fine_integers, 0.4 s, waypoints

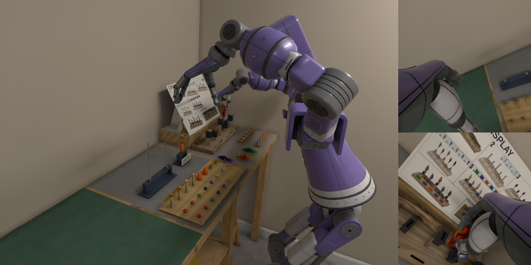R 447 -471 204, -5 -16 -99, 97 -26 0, 16, tips 15 31 124, 24 62 126, 6 62 126, -10 40 60. L 434 299 462, 0 0 -100, -100 0 0, 96, tips 15 12 123, 21 -106 124, 4 -106 125, -13 -107 122. Base. Camera 249 1140 711, 19 -90 -38, -98 -22 3
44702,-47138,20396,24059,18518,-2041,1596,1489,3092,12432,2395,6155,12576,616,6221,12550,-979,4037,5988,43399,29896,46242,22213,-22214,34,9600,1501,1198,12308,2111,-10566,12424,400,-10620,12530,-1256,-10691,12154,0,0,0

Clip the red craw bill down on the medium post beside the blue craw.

39629,-54753,20647,24093,18893,-1705,132,1591,4318,12090,2303,5609,12348,571,5742,12378,-979,4137,5688,43342,29864,46268,22217,-22218,35,9600,1500,1198,12308,2112,-10566,12424,401,-10620,12530,-1256,-10691,12154,-4,-3,1
